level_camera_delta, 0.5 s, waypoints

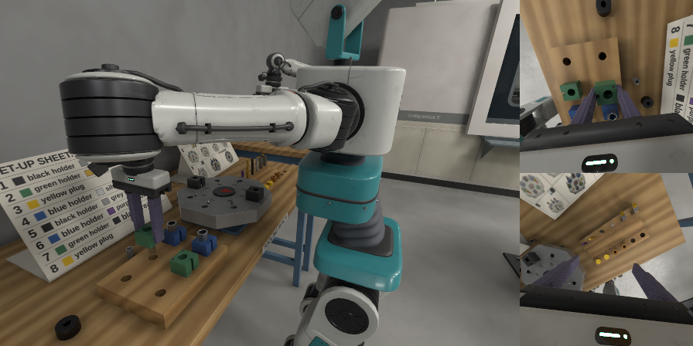R 41 204 1123, -8 100 -2, 90 8 44, 128. L -261 364 543, 0 100 1, -92 0 40, 46. Base. Camera 472, 1 35 94, 100 -2 0

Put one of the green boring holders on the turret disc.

R500500500 L500461502500519500490 B500500500
